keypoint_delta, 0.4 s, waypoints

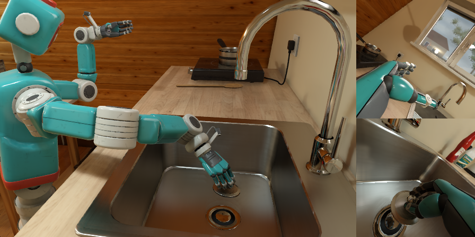R 119 407 559, 40 92 7, 45 -13 -88, 14, tips 10 19 82, 14 42 83, 3 44 83, -8 38 81, -18 39 72. L -197 69 980, 60 -12 -79, -77 15 -62, 63, tips 10 8 81, 14 -69 82, 3 -70 83, -8 -70 80, -19 -69 68. Camera 524, 0 39 92, 100 1 0

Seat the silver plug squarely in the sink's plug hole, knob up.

R499568508502499486490503511t503515494i499491497m500496498r500500500l500500500 L499500500501499501501499501
